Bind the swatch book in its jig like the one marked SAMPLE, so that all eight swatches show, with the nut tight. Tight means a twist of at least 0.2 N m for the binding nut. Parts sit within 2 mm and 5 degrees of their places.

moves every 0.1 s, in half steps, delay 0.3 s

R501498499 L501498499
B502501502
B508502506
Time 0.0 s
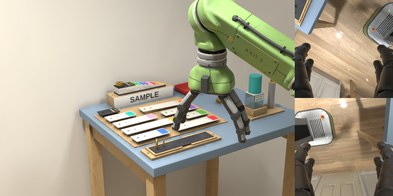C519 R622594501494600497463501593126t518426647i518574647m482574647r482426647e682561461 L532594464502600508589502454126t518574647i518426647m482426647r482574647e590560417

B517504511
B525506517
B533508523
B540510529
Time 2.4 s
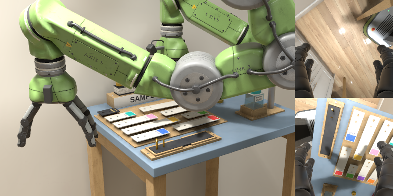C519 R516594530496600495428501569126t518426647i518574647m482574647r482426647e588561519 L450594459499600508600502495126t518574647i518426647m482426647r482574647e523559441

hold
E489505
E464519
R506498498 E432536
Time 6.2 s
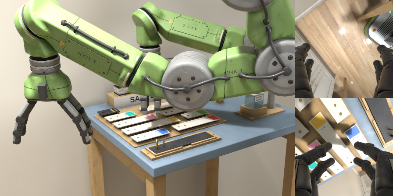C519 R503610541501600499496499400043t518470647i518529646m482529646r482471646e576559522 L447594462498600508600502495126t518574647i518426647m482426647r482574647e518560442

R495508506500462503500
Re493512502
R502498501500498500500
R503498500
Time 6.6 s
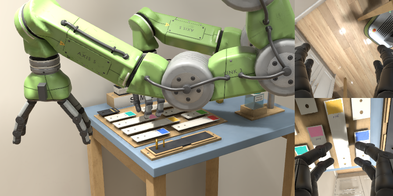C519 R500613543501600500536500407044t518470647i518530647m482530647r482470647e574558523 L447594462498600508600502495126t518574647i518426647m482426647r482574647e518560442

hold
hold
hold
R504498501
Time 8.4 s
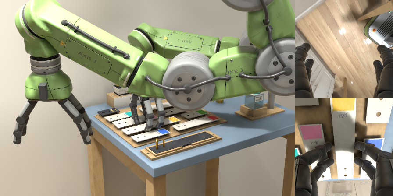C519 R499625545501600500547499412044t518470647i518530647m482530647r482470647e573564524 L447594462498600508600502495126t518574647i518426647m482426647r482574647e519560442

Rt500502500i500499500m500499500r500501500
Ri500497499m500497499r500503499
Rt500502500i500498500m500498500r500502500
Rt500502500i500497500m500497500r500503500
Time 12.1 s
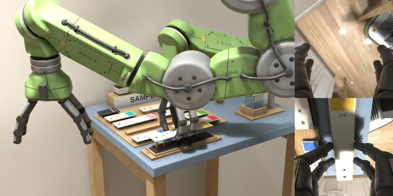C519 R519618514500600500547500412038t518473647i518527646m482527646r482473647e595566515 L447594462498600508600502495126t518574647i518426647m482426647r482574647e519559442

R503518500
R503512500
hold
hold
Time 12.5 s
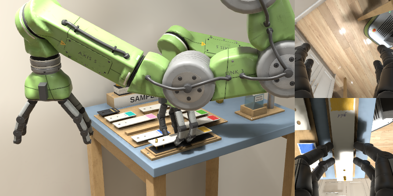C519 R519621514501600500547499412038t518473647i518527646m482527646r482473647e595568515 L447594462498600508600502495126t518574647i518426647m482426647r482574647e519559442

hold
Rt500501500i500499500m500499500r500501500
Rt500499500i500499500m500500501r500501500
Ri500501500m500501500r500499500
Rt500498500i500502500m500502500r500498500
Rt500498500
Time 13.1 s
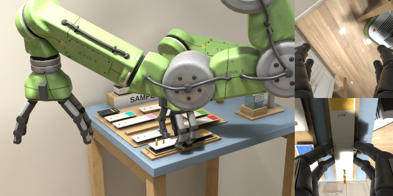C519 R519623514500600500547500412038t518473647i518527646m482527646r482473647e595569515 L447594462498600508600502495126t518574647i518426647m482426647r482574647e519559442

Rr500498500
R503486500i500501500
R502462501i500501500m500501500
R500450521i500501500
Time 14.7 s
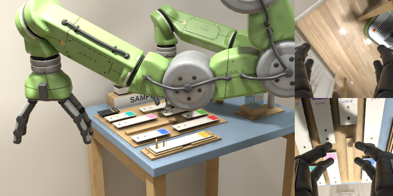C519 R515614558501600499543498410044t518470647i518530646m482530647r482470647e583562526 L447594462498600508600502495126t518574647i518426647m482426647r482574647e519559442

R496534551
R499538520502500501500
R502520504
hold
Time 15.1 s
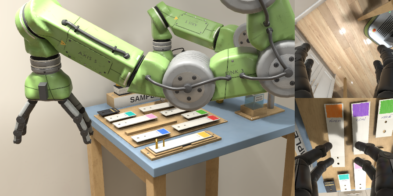C519 R514615583501600499540499409044t518470647i518530646m482530647r482470647e574561537 L447594462498600508600502495126t518574647i518426647m482426647r482574647e519559442

hold
hold
R500500500
R500502500
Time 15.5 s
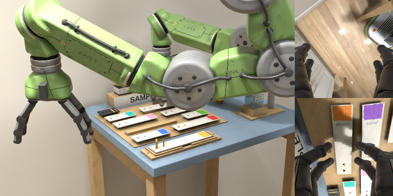C519 R513620586500600499540499409044t518470647i518530646m482530647r482470647e574563538 L447594462498600508600502495126t518574647i518426647m482426647r482574647e519559442

R500510500
R502520501
R502522501
R500518500
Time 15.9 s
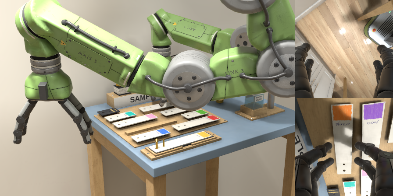C519 R513621586500600500540500409044t518470647i518530646m482530647r482470647e574563538 L447594462498600508600502495126t518574647i518426647m482426647r482574647e519559442

R500510500
hold
hold
hold
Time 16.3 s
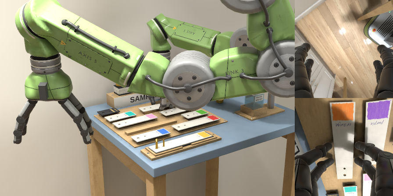C519 R513625586500600499540499409044t518470647i518530646m482530647r482470647e573565538 L447594462498600508600502495126t518574647i518426647m482426647r482574647e519559442

Rt500502500i500499500m500499500r500501500
Ri500498499m500497499r500503499
Rt500502500i500498500m500498500r500503500
Rt500502500i500498500m500498500r500503500
Ri500498500m500498500r500502500
Ri500500501m500500501r500501500
Rt500502500i500498500m500498500r500503500
Rr500503499
Rt500502499i500497499m500497499r500503499
hold
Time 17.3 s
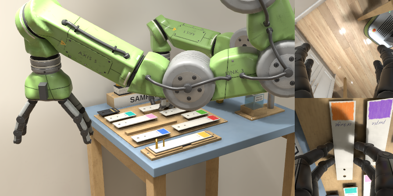C519 R513625586500600500540500409039t518473647i518528647m482528647r482473647e573565538 L447594462498600508600502495126t518574647i518426647m482426647r482574647e519559442

R503486500
R501464498
R503448484t500502500
R506448455
R508460428500498500500
R510480407
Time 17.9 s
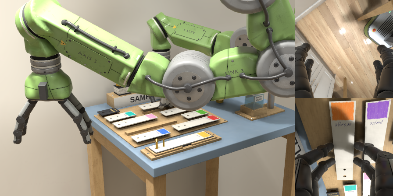C519 R513622586500600500540500409038t518474646i518527646m482527647r482474646e574564538 L447594462498600508600502495126t518574647i518426647m482426647r482574647e519559442

R512494392498496499500
R512500390
R510500388498496499500
R512500390498496499500
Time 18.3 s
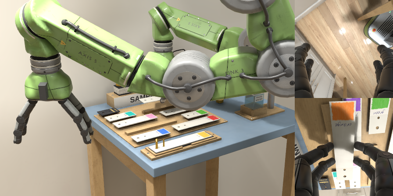C519 R514614573499600500541501409038t518474647i518527646m482527646r482474646e579562531 L447594462498600508600502495126t518574647i518426647m482426647r482574647e519559442

R512500390498496499500
R512500390498496499500
R512500390498496499500
R512500390497496500500
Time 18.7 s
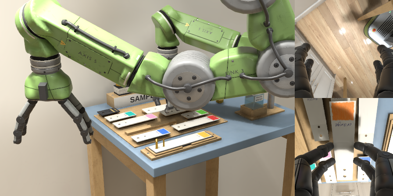C519 R515614553500600501543501410038t518474647i518527646m482527646r482474646e587564522 L447594462499600508600502495126t518574647i518426647m482426647r482574647e519559442

R511500402497496500500
R510500422
R508508444
R504520467
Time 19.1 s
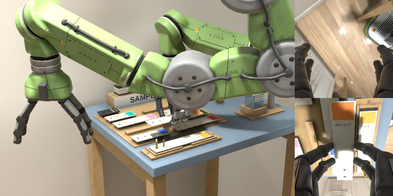C519 R518614527500600501546501411038t518474647i518527646m482527646r482474646e593566517 L447594462498600508600502495126t518574647i518426647m482426647r482574647e519559442

R503520484
R502510494
hold
hold
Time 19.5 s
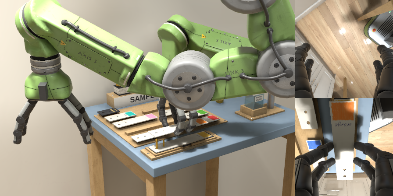C519 R519615515500600501547500412038t518474647i518527646m482527646r482474646e594568515 L447594462498600508600502495126t518574647i518426647m482426647r482574647e519559442

hold
R503502500500498500500
R503504500
R503508500500498500500
R502510501
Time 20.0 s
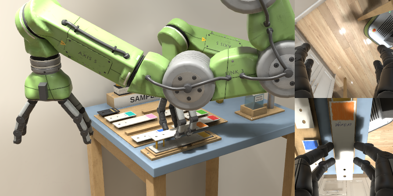C519 R519617514500600500547500412038t518474647i518527646m482527646r482474646e594569515 L447594462498600508600502495126t518574647i518426647m482426647r482574647e519559442

R502514501
R503518500
R503522500
R503520500
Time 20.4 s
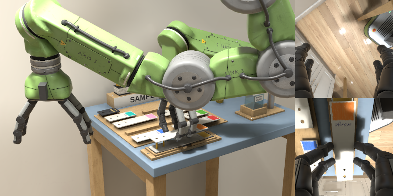C519 R519619514500600500548500412038t518474647i518527646m482527646r482474646e595569515 L447594462498600508600502495126t518574647i518426647m482426647r482574647e519559442

R503512500
hold
hold
Ri500498500m500498500r500502500
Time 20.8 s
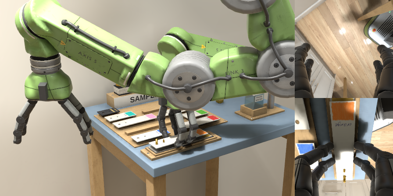C519 R519622514500600500548500412038t518474647i518527646m482527646r482474646e595571515 L447594462498600508600502495126t518574647i518426647m482426647r482574647e519559442

Rt500501500i500499500m500499500r500501500
Rt500499500i500501500m500501500r500499500
Rt500498500i500501500m500501500r500499500
Rt500498500i500502500m500502500r500498500
Rt500498500i500502500m500502500r500498500
Rt500498500i500501500
hold
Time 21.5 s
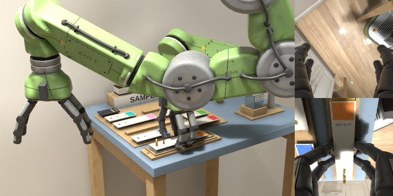C519 R519623514500600500548500412040t518473647i518528647m482528647r482473647e595572515 L447594462498600508600502495126t518574647i518426647m482426647r482574647e519559442

R502496501r500499500
R502478501
R505460504
R513454522
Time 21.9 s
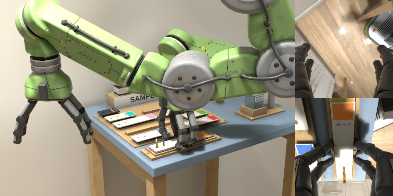C519 R519623514500600500548500412044t518470647i518530647m482530647r482471647e595572515 L447594462498600508600502495126t518574647i518426647m482426647r482574647e519559442

R525458545
R537474568
R546492583
R549500591
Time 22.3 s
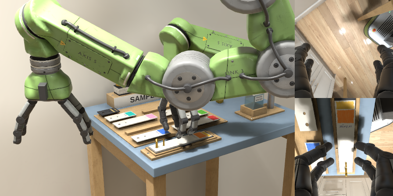C519 R520616517500600500548500412044t518470647i518530647m482530647r482470647e596569516 L447594462498600508600502495126t518574647i518426647m482426647r482574647e519559442

R549502591
R547506584501502498500
R544514576
R530528551
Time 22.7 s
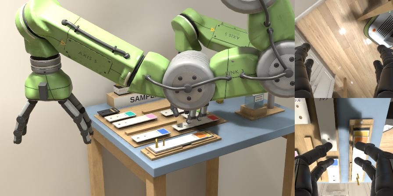C519 R529614534500600499548500412044t518470647i518530647m482530647r482470647e602566516 L447594462498600508600502495126t518574647i518426647m482426647r482574647e519559442

R513538524
R505528507
hold
R501500498
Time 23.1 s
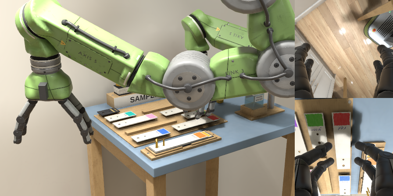C519 R537618547500600499547499412044t518470647i518530647m482530647r482470647e605566514 L447594462498600508600502495126t518574647i518426647m482426647r482574647e519559442

hold
R501502498
R501510498
R501520498
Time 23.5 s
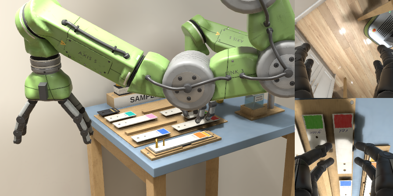C519 R537620548500600500547500412044t518470647i518530647m482530647r482470647e605568514 L447594462498600508600502495126t518574647i518426647m482426647r482574647e519559442

R501522498
R501518498
R501510498
hold
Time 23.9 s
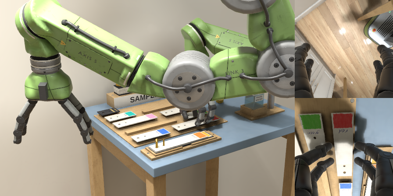C519 R537623548501600500547500412044t518470647i518530647m482530647r482470647e605569514 L447594462498600508600502495126t518574647i518426647m482426647r482574647e519559442

hold
hold
Rt500502500i500499500m500499500r500501500
Ri500497500m500497500r500503500
Rt500502500i500498500m500498500r500502500
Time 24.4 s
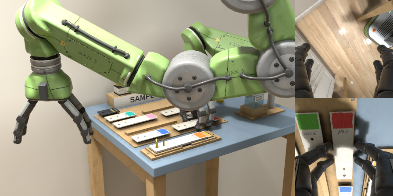C519 R536625548500600500547500412043t518471647i518529647m482530647r482471647e605570514 L447594462498600508600502495126t518574647i518426647m482426647r482574647e519559442

Rt500502500i500497500m500497500r500503500
Rt500502499m500497499
hold
Ri500498499r500502499
Rr500503499
hold
Rr500502500
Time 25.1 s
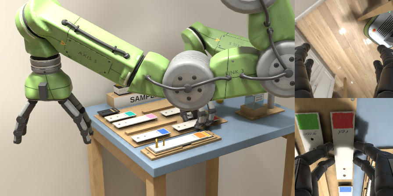C519 R537625548500600500547500412039t518473646i518527647m482527646r482473647e605570514 L447594462498600508600502495126t518574647i518426647m482426647r482574647e519559442

R503486500m500498500
R501464498i500498500e496494502
R494450485e495492503
R481446463e491482505 Le500502500
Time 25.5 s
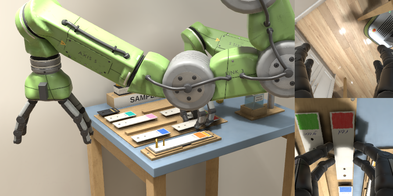C519 R537625547500600500547500412038t518473646i518527646m482527646r482473646e605570514 L447594462498600508600502495126t518574647i518426647m482426647r482574647e519559442

R469458437e486484507
R457478417e481496507
R452494408e474506507
R452498405e466504503
